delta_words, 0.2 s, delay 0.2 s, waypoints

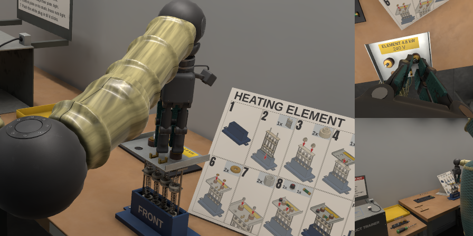R 23 431 1058, -1 100 2, 21 2 -98, 16. Camera 646, 3 34 94, 100 -9 0

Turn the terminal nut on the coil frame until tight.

R right 3 near 6 ccw 25
